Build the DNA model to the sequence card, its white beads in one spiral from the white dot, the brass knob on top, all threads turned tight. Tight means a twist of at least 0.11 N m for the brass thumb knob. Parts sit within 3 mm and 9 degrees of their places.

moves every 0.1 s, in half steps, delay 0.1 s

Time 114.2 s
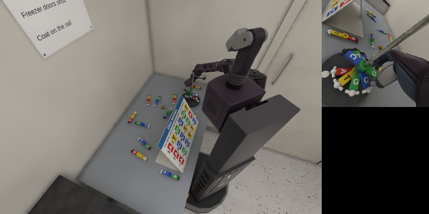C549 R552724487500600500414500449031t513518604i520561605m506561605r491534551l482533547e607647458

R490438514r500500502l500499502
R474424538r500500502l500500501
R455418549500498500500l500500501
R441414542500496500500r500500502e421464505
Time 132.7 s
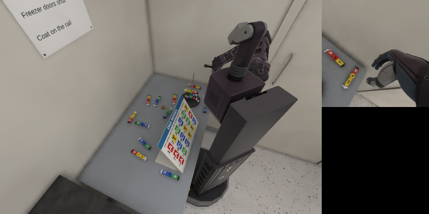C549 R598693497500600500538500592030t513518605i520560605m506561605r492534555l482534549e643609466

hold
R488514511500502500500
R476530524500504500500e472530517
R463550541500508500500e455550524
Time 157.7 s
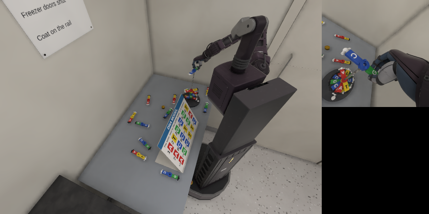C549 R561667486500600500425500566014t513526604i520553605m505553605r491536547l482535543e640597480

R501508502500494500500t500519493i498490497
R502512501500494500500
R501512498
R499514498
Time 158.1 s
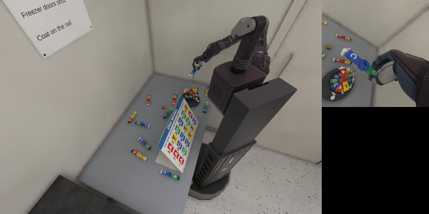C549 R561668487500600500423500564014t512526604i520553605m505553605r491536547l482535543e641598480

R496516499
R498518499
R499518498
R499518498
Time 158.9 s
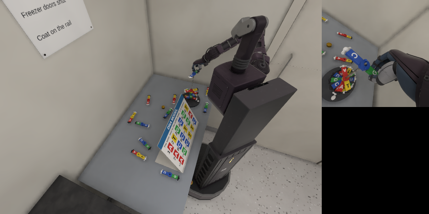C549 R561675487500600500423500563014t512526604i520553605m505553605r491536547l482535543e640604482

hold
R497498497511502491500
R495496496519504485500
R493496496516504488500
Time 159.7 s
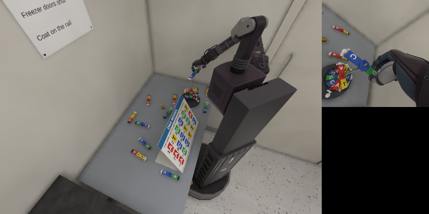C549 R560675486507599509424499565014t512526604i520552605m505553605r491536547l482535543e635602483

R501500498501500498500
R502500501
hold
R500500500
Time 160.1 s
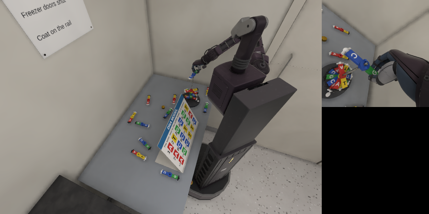C549 R561675486507599509424500565014t513526604i520553605m505552605r491536547l482535543e635602483

R498500501
hold
R499500498
R499502498
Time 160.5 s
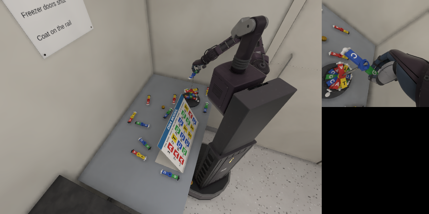C549 R561675487507599509424500565014t513526604i520553605m505552605r491536547l482535543e635602483

R499504498
hold
hold
hold
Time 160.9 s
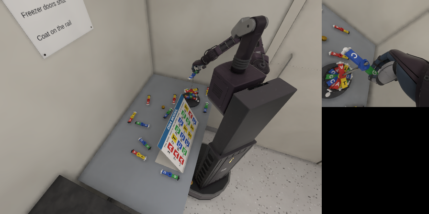C549 R561676486507599509424500565014t512526604i520553605m505552605r491536547l482535543e635603483

R501516498494498505500e510512501
R500536500489496509500e516528503
R500554500491498508500e510544507
R500564500e497550510
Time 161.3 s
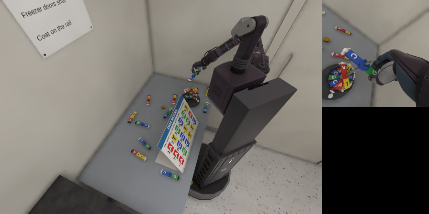C549 R561680487504600504423500564014t512526604i520553605m505552605r491536547l482535543e636605484

R499568498499500502500
R499570498
R499568498
R501568498
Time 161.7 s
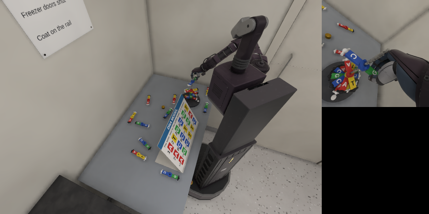C549 R561694487503600503423500564014t512526604i520553605m505553605r491536547l482535543e635616486

R499568498
R499566498e487550500
R499556498e487536500
R501542498e490528499
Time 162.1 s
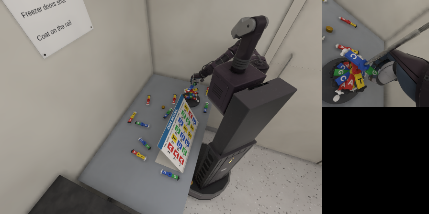C549 R561707487503600503423500564014t512526604i520553605m505553605r491536547l482535543e633627486

R499530498e501526498
R501520498e506526495
R501510498e507518496
hold
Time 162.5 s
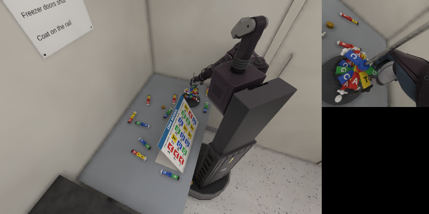C549 R561713487502600504423500564014t512526604i520553605m505553605r491536547l482535543e632632486

hold
hold
Rt501515495i499492497m500492497
Rt500505499i500497499m500497499
Rt500499500i500501500m500501500
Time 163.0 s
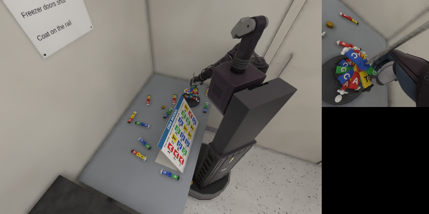C549 R561713487502600504423500564014t512526604i520553605m506553606r491536547l482535543e633633486

Rt500497500i500503500m500503500
Rt500495500i500505500m500505500
Rt500492499i500508500m500508499r500500501l500500502
Rt500494500i500505501m500506500r500498505l500499503
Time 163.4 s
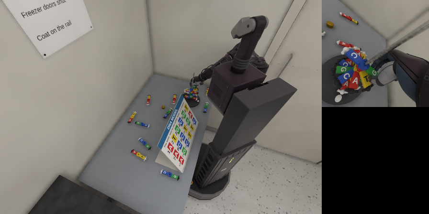C549 R561713487502600504423500564022t512522605i520557605m506557606r491536547l482535543e633633486

Rt500497500i500503500m500503500r500499504l501498505
R498496499l500499503
R500474500495500503500r500500502l500500501
R505448506493500504500l500500501
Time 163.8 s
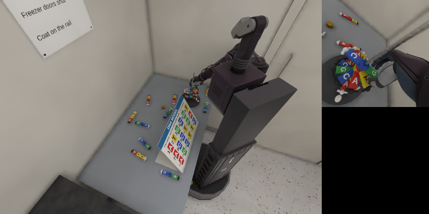C549 R561713487502600503423500564031t512518605i520561605m506561605r491534551l482533547e633633486

R522430525r500500502
R538424549
R546436576r500500502l501500501e562450481
R544454592l501500501e554470480
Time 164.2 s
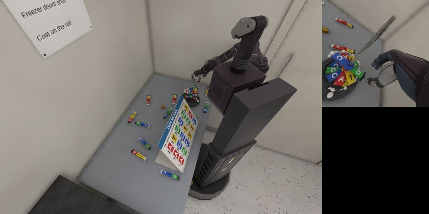C549 R566699494500600500423500564031t512518605i520561605m506561605r491534553l482533548e640623484

R535470606l501500501e533484487
R524480609r500500501l500500501e512496495
R516486594l500500501e500502500
R512490572500500500500l500500501
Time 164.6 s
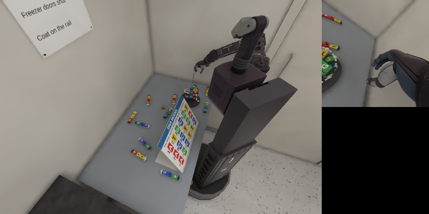C549 R573694515500600500423500564031t512518605i520561605m506561605r491534555l482533549e647618482

R507494540
R502498513502500501500
hold
hold
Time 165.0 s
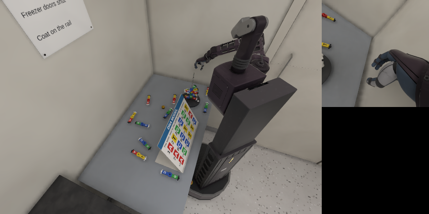C549 R574693522500600500423500564031t512518605i520561605m506561605r491534555l482533550e646618482

R499498498
B500500502
B501500508
B503501518
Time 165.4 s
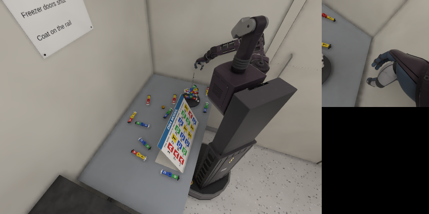C549 R573693522500600500423500563031t512518605i520561605m506561605r491534555l482533550e645618483

B504501528
B505502537
B506502545
B507502552
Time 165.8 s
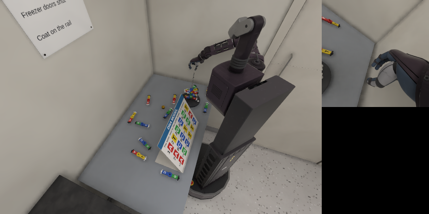C549 R559693522500600500417500556031t512518605i520561605m506561605r491534555l482533550e637618488

B508502559
B509503566
B510504571
B510504576
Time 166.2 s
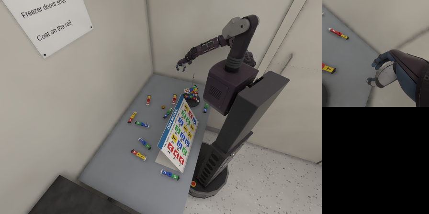C549 R531693517500600500408500540031t512518605i520561605m506561605r491534555l482533550e615618497

B510504580
B511504581
B511504581
B511504580
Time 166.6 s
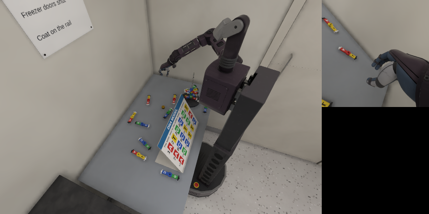C549 R496693503500600500401500517031t512518605i520561605m506561605r491534555l482533550e582618504

B511504581
B510503579
B510503575
B509503571
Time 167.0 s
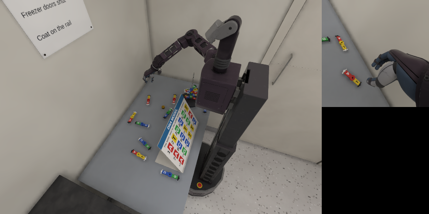C549 R466693482500600500400500493031t512518605i520561605m506561605r491534555l482533550e549618503

B509503565
B508503558
B507503551
B505502542
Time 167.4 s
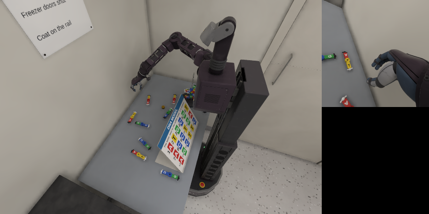C549 R446693460500600500403500475031t512518605i520561605m506561605r491534555l482533550e523618496

B504501534
B504501525
B503501516
hold
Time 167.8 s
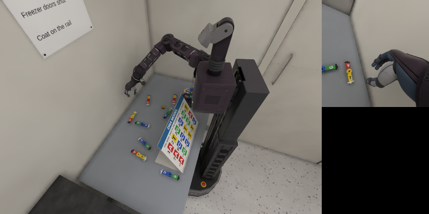C549 R438693448500600500406500466031t512518605i520561605m506561605r491534555l482533550e509618490

hold
hold
hold
hold
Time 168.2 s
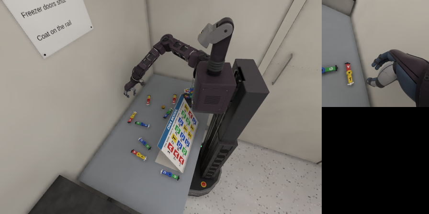C549 R438693447500600500406500465031t512518605i520561605m506561605r491534555l482533550e508618489

hold
R493498489500492500500
R485498479500482500500e485502487
R484506469500472500500e480516484
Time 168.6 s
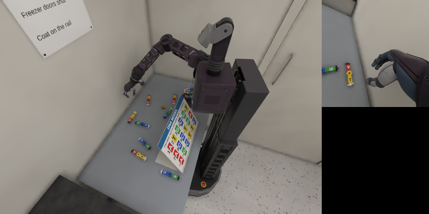C549 R436693446500600500407500462031t512518605i520561605m506561605r491534555l482533550e507618489

R491520461500466500500
R500532459500462500500
R510542456500460502500
R518548457500460502500
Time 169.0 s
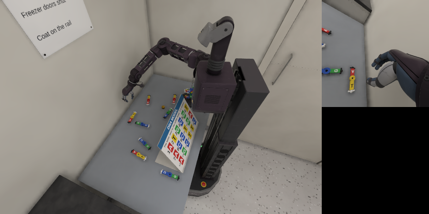C549 R435699437500600500421500439031t512518605i520561605m506561605r491534555l482533550e502624484

R525552457500460500500
R527554457500460500500
R527556457500460500500
R527558457500462502500
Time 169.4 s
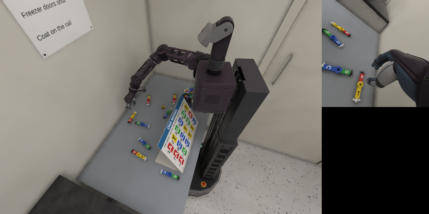C549 R439708430500600500438500422031t512518605i520561605m506561605r491534555l482533550e501631482

R529564456500462500500
R527574459500462500500
R524584463500466500500e491566461
R515578476500478502500e495560464
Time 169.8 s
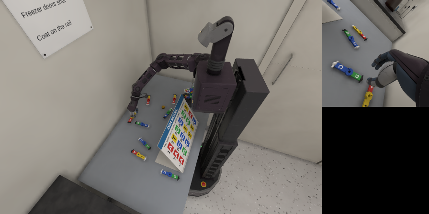C549 R444722422500600500460500408031t512518605i520561605m506561605r491534555l482533550e500644477

R508564490e502546475
R503538497
hold
hold
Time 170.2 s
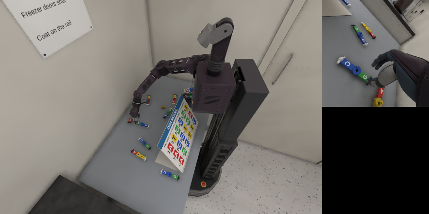C549 R445733420500600500467500406031t512518605i520561605m506561605r491534555l482533550e499653471

hold
R500522498
R500542498
R501552498
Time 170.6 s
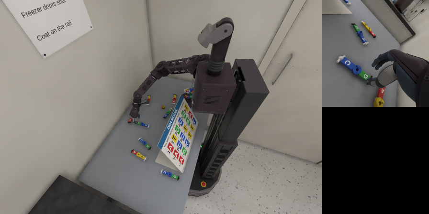C549 R445736420500600500466500406031t512518605i520561605m506561605r491534555l482533550e499655470

R501546498
R501534498
R502524500
R502512500
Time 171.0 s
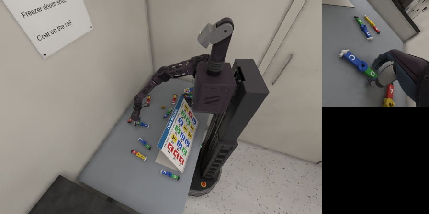C549 R445744420500600500466500406031t512518605i520561605m506561605r491534555l482533550e500662465

hold
R501500498
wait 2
Rt500505500i500496500m500495500
hold
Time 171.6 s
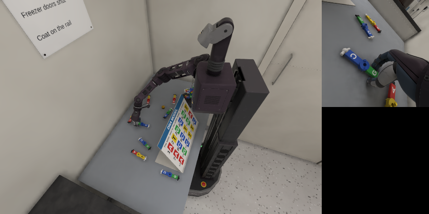C549 R445745420500600500466500406031t512518605i520561605m506561605r491534555l482533550e501663464

Rt500505500i500496500m500494500
Rt500505500i500496500m500494500
Rt500504500i500496500m500494500
Rt500504500i500496500m500494500
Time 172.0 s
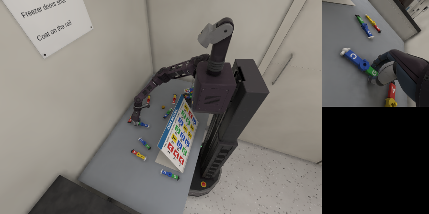C549 R445745420500600500466500406018t512524605i520555605m506553606r491534555l482533550e500663464

Rt500500499i500496500m500499499
Ri500496500
Rt500503499i499500500m499498499
Rt501511498i499498499m499494498r500500499
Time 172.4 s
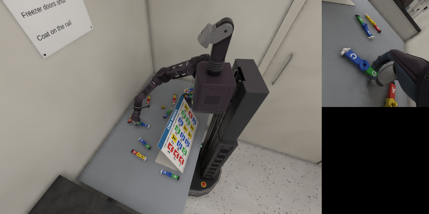C549 R445745420499600500466500406017t512522604i520552605m506552605r491534555l482533550e501663464

Rt502519495i499495498m499491497r500500497l501500498
Rt502522493i499491497m500489496
R500498498m500489495
R500496498r500500498l501500498
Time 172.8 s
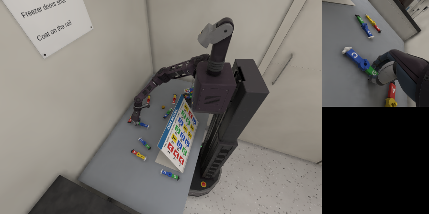C549 R445745420500600500466500406014t513525604i520553605m506551606r491534553l482533548e501663464

R500484498r500500498
R501464498r500500498l500500498
R501436498e492450537
R507412496500502500500r500500498l500500498e489428548
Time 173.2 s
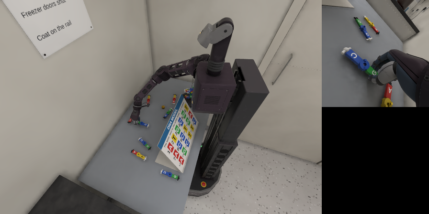C549 R445741420499600500466500406014t513525604i520552605m506551605r491534551l482533546e500661466

R511396493500506498500
R517392492500508498500
R518390490500508498500r500501498l500501499
R520390489500510498500e500410533
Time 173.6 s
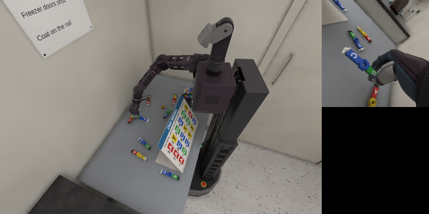C549 R447721419499600500463500407014t513525604i520552605m506551605r492534549l482533544e499645475

R520390487500510500500
R520390487500510500500
R522392489500512498500
R522392489500512498500t501520493m498488495r500501499l500501499e517426519
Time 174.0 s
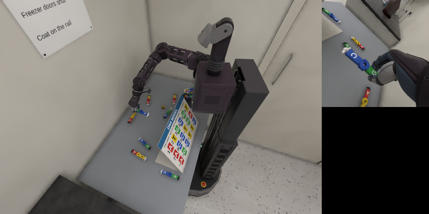C549 R451699417499600500456500410014t513525604i520552605m506551605r492535548l482534544e500628481

R521392487500512498500e518428514
R520392487500510500500e519430510
R521392487502510500500e523438511
R522392489502510500500e525442510
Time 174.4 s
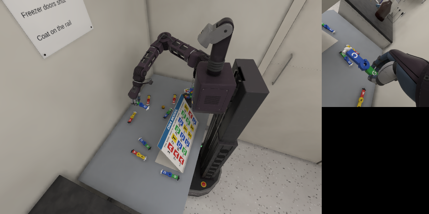C549 R455677415499600500449500414014t513525605i520552605m504551606r492536547l482535543e504613485

R520404489500510498500e522452507
R516420490500508498500e520458506
R510448491500506500500
R505474495
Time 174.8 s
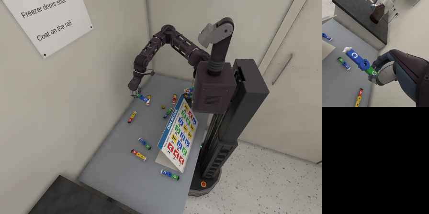C549 R458660414500600500443500418014t513525605i520552605m504551606r492536547l482535543e508603486

hold
hold
hold
B500500498
B499500492
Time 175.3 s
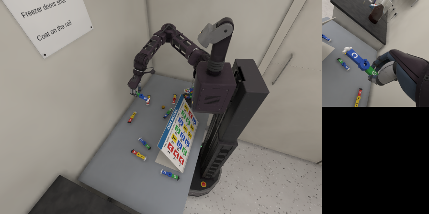C549 R458658414499600500443500418014t513525605i520552605m504551606r492536547l482535543e509601486

Rt500519493 B498499482
B496499472
B495499464
B494499455
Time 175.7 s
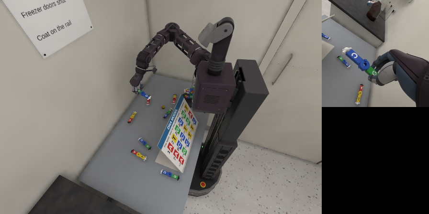C549 R461658421500600500438500422014t512525604i520552605m504551606r492536547l482535543e514601489

B493498448
B492498440
B492498435
B491498429
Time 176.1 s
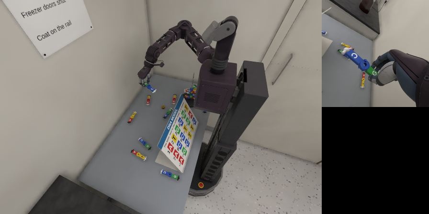C549 R472658438500600500426500433014t512525604i520552605m504551606r492536547l482535543e534601496

B490498425
B490498422
B489498418
B489497418
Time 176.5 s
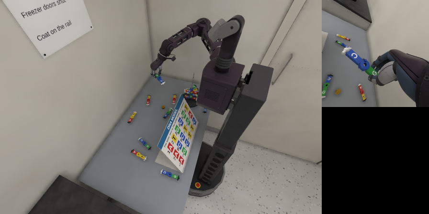C549 R490658459500600500412500452014t512525604i520552605m504551606r492536547l482535543e563601501

B489497418
B490498420
B490498423
B490498424
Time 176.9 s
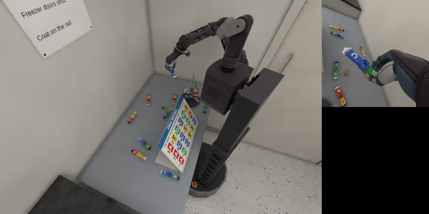C549 R518658477500600500403500477014t512525604i520552605m504551606r492536547l482535543e604601498

Rt500519494m500488494 B491498429
B492498437
B493498443
B493499449
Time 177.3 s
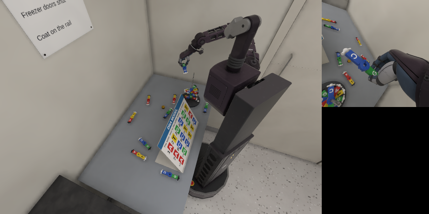C549 R538658485500600501400500495014t511525605i520551605m504551605r492536547l482535543e623601491

B494499457
B496499465
B497499475
B498499485
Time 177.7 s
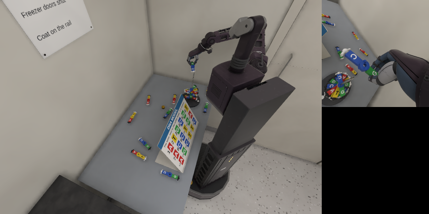C549 R554658488500600501400500508014t511525605i520551605m504551605r492536547l482535543e641601482

B499500493
hold
hold
hold
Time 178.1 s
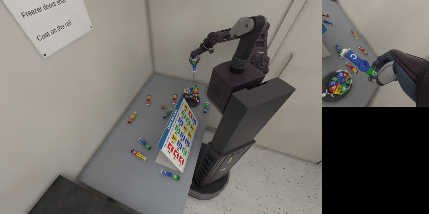C549 R555658488500600501400500509014t511525605i520551605m504551605r492536547l482535543e643601481

hold
Rt502520494m500488494
hold
hold
